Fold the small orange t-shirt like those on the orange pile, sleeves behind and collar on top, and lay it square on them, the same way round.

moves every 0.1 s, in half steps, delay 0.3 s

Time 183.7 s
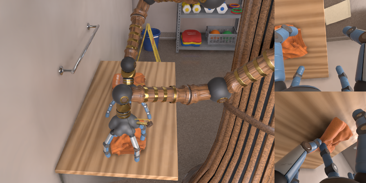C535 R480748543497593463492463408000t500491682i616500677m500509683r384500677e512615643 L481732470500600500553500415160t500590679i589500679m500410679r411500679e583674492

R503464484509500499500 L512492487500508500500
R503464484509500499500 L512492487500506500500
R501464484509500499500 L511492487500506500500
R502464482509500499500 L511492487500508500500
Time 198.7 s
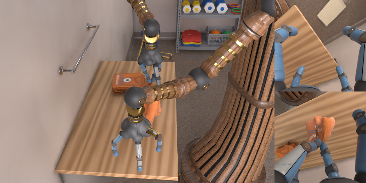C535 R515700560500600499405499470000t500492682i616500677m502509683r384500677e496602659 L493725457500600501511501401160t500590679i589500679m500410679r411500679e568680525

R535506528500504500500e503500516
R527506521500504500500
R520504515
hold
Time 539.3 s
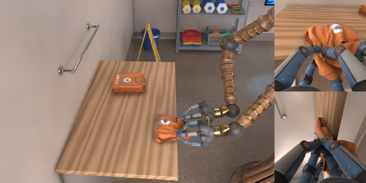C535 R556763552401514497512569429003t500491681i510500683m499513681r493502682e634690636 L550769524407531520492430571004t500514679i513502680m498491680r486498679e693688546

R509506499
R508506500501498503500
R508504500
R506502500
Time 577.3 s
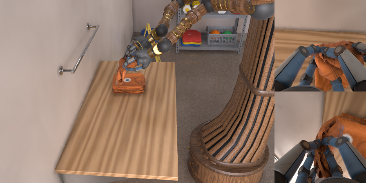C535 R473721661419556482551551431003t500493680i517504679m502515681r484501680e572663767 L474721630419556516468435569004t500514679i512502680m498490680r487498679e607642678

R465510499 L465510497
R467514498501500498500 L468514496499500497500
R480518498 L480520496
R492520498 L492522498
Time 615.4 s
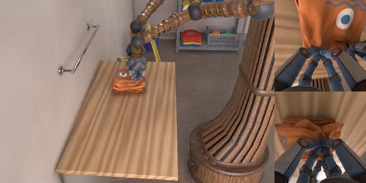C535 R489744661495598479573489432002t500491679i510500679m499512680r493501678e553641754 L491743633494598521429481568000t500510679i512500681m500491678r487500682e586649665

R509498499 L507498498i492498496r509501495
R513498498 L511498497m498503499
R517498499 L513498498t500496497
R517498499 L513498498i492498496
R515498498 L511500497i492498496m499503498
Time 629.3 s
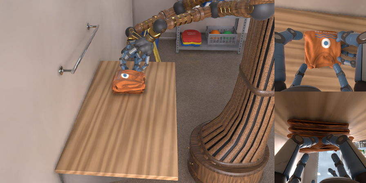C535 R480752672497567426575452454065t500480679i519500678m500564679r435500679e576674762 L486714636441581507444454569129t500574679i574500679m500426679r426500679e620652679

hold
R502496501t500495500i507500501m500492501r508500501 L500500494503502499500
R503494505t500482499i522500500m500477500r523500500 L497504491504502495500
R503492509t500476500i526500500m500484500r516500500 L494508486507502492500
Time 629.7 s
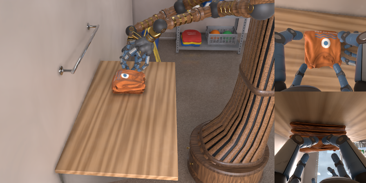C535 R480751675497567426575452454065t500480679i519500678m500564679r435500679e576674763 L486714636441581507444454569129t500574679i574500679m500426679r426500679e620652679

R503492511t500479500i525500500m500497499r503500499 L493510483508504488500
R504488514t500479500i521500500m500510499r490500499 L490514478511506485500
R504484514t500480500i519500500m500516500r485500500 L489516476514508481500
R503480516t500480500i519500500m500518500r483500500 L488520473515508480500
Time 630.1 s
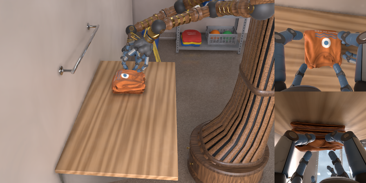C535 R480751677497567426575452454069t500459679i541500679m500547679r452500679e577674764 L485716634445583510443454568129t500574679i574500679m500426679r426500679e613650678

R503478516t500482500i519500500m500518500r482500500 L488522471515508480500
R505478512t500484500i518500500m500517500r482500500 L489522474517508478500
R503476509502500501500r488500500 L491522476517508478500
R504472508511500499500i506500500e489466515 L491524476517506480500
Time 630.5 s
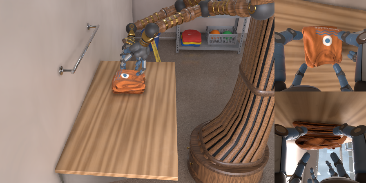C535 R481747682497567426575452454118t500430679i568500679m500568679r432500679e579672767 L482721629460589523440456567129t500574679i574500679m500426679r426500679e596647672

R505468504521500500500e479446521 L492526479517504480500
R503462503525502501500e475438519 L492528479516502482500
R506460502527502500500 L493530477516502482500
R506458502527502500500 L494532479516502482500
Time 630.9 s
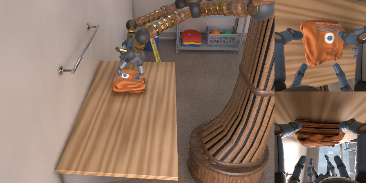C535 R481741684496573431575456450139t500421679i580500679m500579679r421500679e578665771 L480727625476590535437458565129t500574679i574500679m500426679r426500679e580645662

R504456499527500500500 L493532481516502482500
R504456499527500500500 L495530484516502482500
R505458497527502500500e461428492 L496530486516502484500
R506460495527502500500e464430489 L499530491512502487500
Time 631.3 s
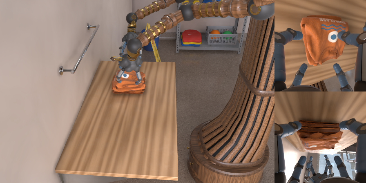C535 R481734685495583445574466442139t500421679i580500679m500579679r421500679e573650775 L479733622487588545432459561129t500574679i574500679m500426679r426500679e567646650

R506462494525500500500e464436482 L502528494509502490500
R506462487523500499500 L503526499
R507464483523500501500 L503526499
R507468479521500500500 L502524501
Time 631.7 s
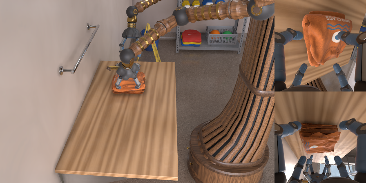C535 R482725685494593465573481435139t500421679i580500679m500579679r420500679e566635774 L478741620499584554428462558129t500574679i574500679m500426679r426500679e559648640

R505472478519502500500 L504522501
R505474478517502499500 L504518501
R504478480515500500500 L502514501
R505484485511500499500 L502510501
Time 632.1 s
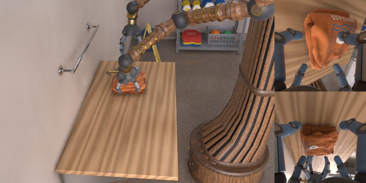C535 R483720682493597478573490432139t500421679i580500679m500579679r420500679e559624768 L478746621500584555428461558129t500574679i574500679m500426679r426500679e559651638

R504490489508500500500 L502506501
R502494494 L502502501
R503496497
hold
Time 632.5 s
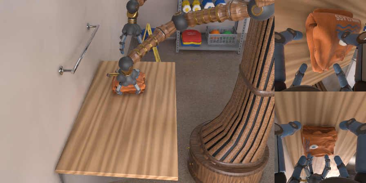C535 R483716679493599489572497431139t500421679i580500679m500579679r420500679e555619763 L478750621499584555428461558129t500574679i574500679m500426679r426500679e560653638

hold
hold
hold
R503498497
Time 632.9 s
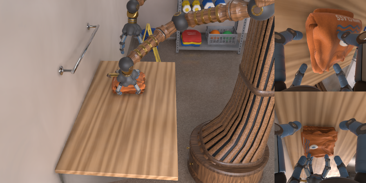C535 R483715679493599489572498431139t500421679i580500679m500579679r420500679e555619763 L478750621499584555428461558129t500574679i574500679m500426679r426500679e560653638

R504498495 L503498497
Re494500492
hold
L503498499
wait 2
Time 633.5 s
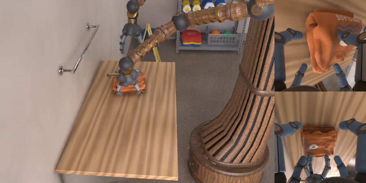C535 R484715679493599489572498431139t500421679i580500679m500579679r420500679e555618763 L478750621499584555428461558129t500574679i574500679m500426679r426500679e560653638

L503498503
L502498507
L503498509
L503498511
L502498513
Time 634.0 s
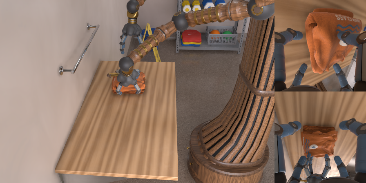C535 R484715679493599489572498431139t500421679i580500679m500579679r420500679e555618763 L478750622499584555428461558129t500574679i574500679m500426679r426500679e560653638

L502498513
L502498513
L502498513
L502498513
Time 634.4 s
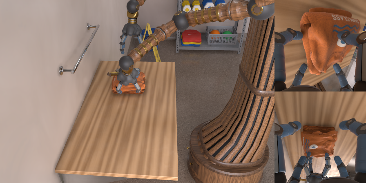C535 R484715679493599489572498431139t500421679i580500679m500579679r420500679e555618763 L479750626499584555428461558129t500574679i574500679m500426679r426500679e561653640

L502498513
L502498513
L502498515
L502498513
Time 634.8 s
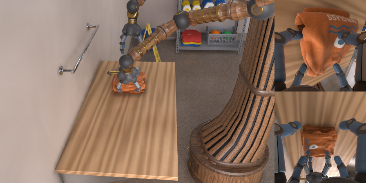C535 R484715679493599489572498431139t500421679i580500679m500579679r420500679e555618763 L478750629499584555428461558130t500574679i574500679m500425679r426500679e562652641

L503498511e494494498
L502498507i500501500
L503498503
L502498501
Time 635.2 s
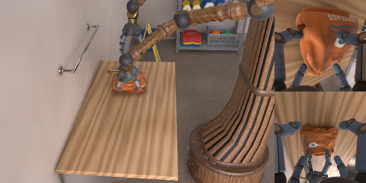C535 R484716679493599489572498431139t500421679i580500679m500579679r420500679e555618763 L478750632499584555428461558130t500574679i575499679m500425679r426500679e563651643

hold
hold
hold
R503498499 L501498490
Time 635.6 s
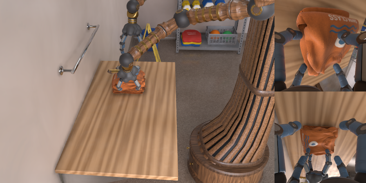C535 R484715679493599489572498431139t500421679i580500679m500579679r420500679e555618763 L478750632499584555428461558130t500575679i575500679m500425679r426500679e563651643

R504498501 L501498484
R505496504 L501498475
R505494504 L501496471
R507494504 L499496468
R508492507 L501494469
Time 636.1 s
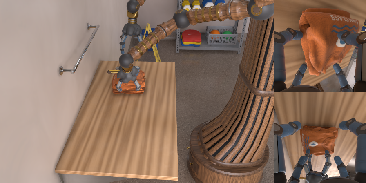C535 R484715680493599489572498431139t500421679i580500679m500579679r420500679e555618764 L478750629499584555428461558130t500575679i575500679m500425679r426500679e562651642

R512490510 L502486473
R517488514499500504500 L504476480
R519484519498500506500 L506462487
R523480520498500506500e519486525 L510450488
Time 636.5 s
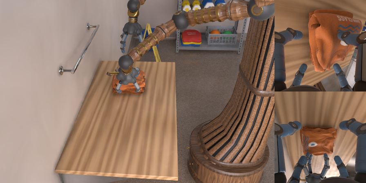C535 R485714681493599489572498431139t500421679i580500679m500579679r420500679e557617766 L478748623499584555428461558130t500575679i575500679m500425679r426500679e560651639

R524478518498500506500 L511444491
R522480517498500508500 L514444494499500502500e498472512
R520482517498500506500 L515448498493498508500
R518484516499500504500 L516452501487496515500
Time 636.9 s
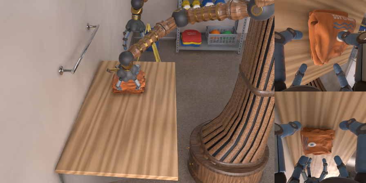C535 R489710686488599488572500431139t500421679i580500679m500579679r420500679e562614772 L479739621499584555428461558130t500575679i575500679m500425679r426500679e560647642

R519484514499498504500 L521454507484498516500
R519484514498498506500 L524454510484498518500
R517484514498500506500 L526456512482496517500
R517484512499500504500 L527456515482496517500
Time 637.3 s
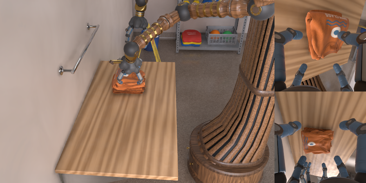C535 R493707690484598486573503431139t500421679i580500679m500579679r420500679e568612778 L483727622488588547432459560130t500575679i575500679m500425679r426500679e568642653

R517484512499500504500 L526458517484498518500
R517486512499500504500 L526458517484498518500
R515486511499500504500 L528460517484496518500
R518486510498500506500 L530460518484496518500e577500543
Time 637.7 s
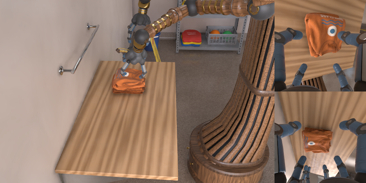C535 R496704693480597485573504431139t500421679i580500679m500579679r420500679e573610783 L487718625476590536435457563130t500575679i575500679m500425679r426500679e583641666

R518484510498500506500 L529460520484496518500e580500540
R520484510499500504500 L528460519484496516500
R518484508501500504500 L526462519485494514500
R518484508500500506500 L526464519488494513500
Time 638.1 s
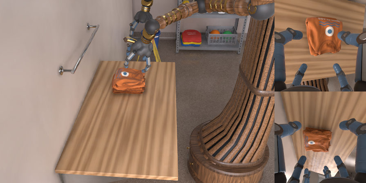C535 R499701696477596484572506431139t500421679i580500679m500579679r420500679e578609787 L493710629462589524439457567130t500575679i575500679m500425679r426500679e601641676

R519484506498498506500 L527464521489494513500e575526515
R518484508498498506500 L526464523489494513500
R521484507498500506500e522490511 L526466523489494513500
R521486507500500506500 L526468523491494514500
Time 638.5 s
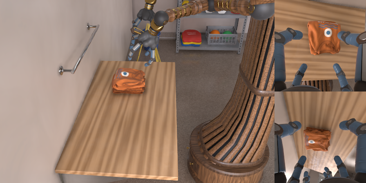C535 R503698698472595483573509432139t500421679i580500679m500579679r420500679e584608790 L498700633451586512441457568130t500575679i575500679m500425679r426500679e618644681

R518486503501500504500 L524472522492496512500
R514486502499500504500 L521476519493496510500
R514490502499500504500 L516482516493496508500
R513492500 L515484513494496506500
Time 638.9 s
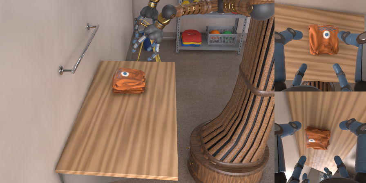C535 R507694700469593483572512432139t500421679i580500679m500579679r420500679e588605793 L503694639443582505443456569130t500575679i575500679m500425679r426500679e633646684

R509494499499500502500 L512486510496498505500
R506494500 L508490507497498503500
L505494504
L504498499499500502500
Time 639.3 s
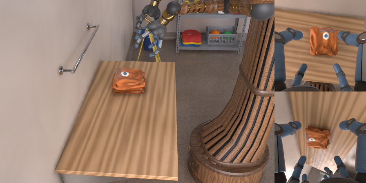C535 R508693701467593482572512432139t500421679i580500679m500579679r420500679e591605795 L505691641439579501443456569130t500575679i575500679m500425679r426500679e642647684

R503498497 L503500497
R503498497
hold
hold
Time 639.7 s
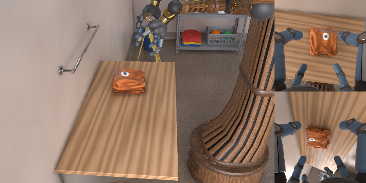C535 R509693701467593482572512432139t500421679i580500679m500579679r420500679e592605795 L506690642438579500443456569130t500575679i575500679m500425679r426500679e644648684

hold
hold
hold
hold
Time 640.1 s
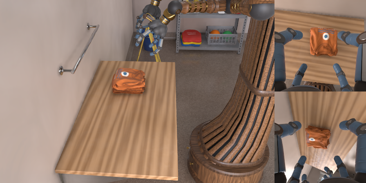C535 R509693701467593482572512432139t500421679i580500679m500579679r420500679e592605795 L506690642438579500443456569130t500575679i575500679m500425679r426500679e644648684

hold
hold
hold
hold
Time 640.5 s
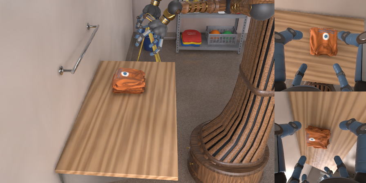C535 R509693701467593482572512432139t500421679i580500679m500579679r420500679e592605795 L506690642438579500443456569130t500575679i575500679m500425679r426500679e644648684

done
